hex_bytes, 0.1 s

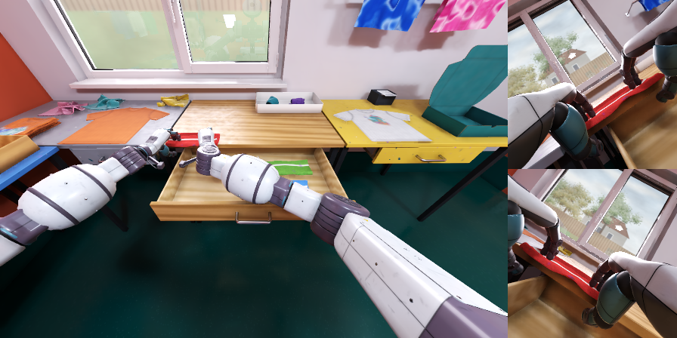R -221 464 692, -12 75 66, -11 -67 74, 50, tips 21 23 153, 30 93 154, 6 93 155. L -383 465 688, 10 74 66, -13 67 -73, 52, tips 21 -22 153, 30 -94 155, 5 -95 155. Base. Head 0 42. Camera 1220, 0 67 74, 100 0 0

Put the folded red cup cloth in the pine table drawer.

8047E87F280080080098480080080080080080080080080080B8127E980080080097A800800800800800800800800800800800800800800
